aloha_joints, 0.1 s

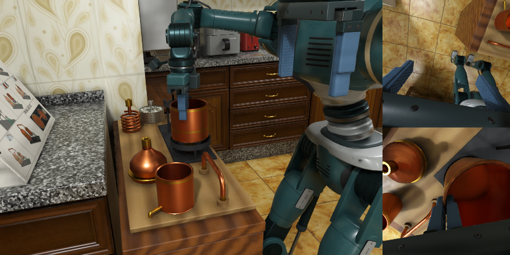R joints 100 33 -100 109 -84 83 -75, 415 -101 154, 1 0 -100, -50 -87 0, 5. L joints -3 123 23 116 128 -91 34, 334 329 338, 0 0 -100, 0 -100 0, 110. Torso joints 439. Base. Camera 589 699 435, -22 -91 -36, -97 25 -4
[-0.047, 2.149, 0.403, 2.027, 2.235, -1.586, 0.596, 1.00, 1.744, 0.581, -1.750, 1.908, -1.469, 1.445, -1.308, 0.04, 0.439, 0.000, 0.000, 0.000]

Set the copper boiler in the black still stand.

[-0.045, 2.148, 0.402, 2.028, 2.234, -1.586, 0.596, 1.00, 1.728, 0.579, -1.761, 1.907, -1.486, 1.437, -1.305, 0.00, 0.440, 0.000, 0.000, 0.000]
